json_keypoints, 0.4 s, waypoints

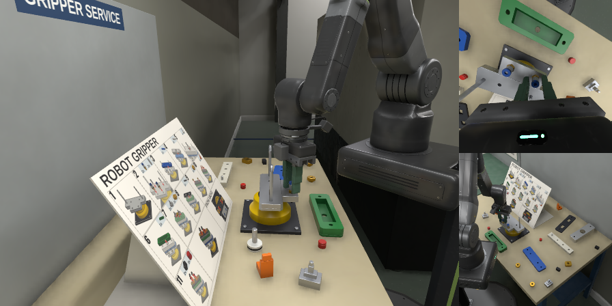R 148 343 890, 0 0 -100, -98 22 0, 25. Base. Camera -294 848 1201, 77 -55 -32, -59 -81 -3
{"arm": {"points": [147.8, 342.8, 1009.6, 170.4, 338.1, 889.6, 126.2, 348.1, 889.5]}, "base": [0.0, 0.0, 0.000]}

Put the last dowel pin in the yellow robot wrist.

{"arm": {"points": [155.4, 343.1, 1038.9, 178.0, 338.4, 919.0, 133.8, 348.0, 918.8]}}
